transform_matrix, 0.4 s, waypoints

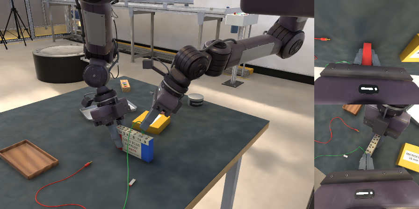R 349 99 105, 41 36 -84, 61 -79 -4, 0. L 426 112 26, -43 -3 -90, 7 -100 0, 22. Base. Camera -58 555 439, 57 -71 -41, -77 -63 2
right matrix: 0.678 0.609 0.411 0.349 0.495 -0.792 0.357 0.099 0.544 -0.038 -0.838 0.105; gripper: 0.000
left matrix: 0.899 0.065 -0.433 0.426 0.058 -0.998 -0.030 0.112 -0.434 0.001 -0.901 0.026; gripper: 0.022
base: 0.000 0.000 0.000

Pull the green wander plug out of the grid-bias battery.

right matrix: 0.678 0.609 0.412 0.349 0.493 -0.792 0.361 0.099 0.546 -0.042 -0.837 0.106; gripper: 0.035
left matrix: 0.904 0.067 -0.422 0.426 0.061 -0.998 -0.028 0.112 -0.423 0.000 -0.906 0.024; gripper: 0.000
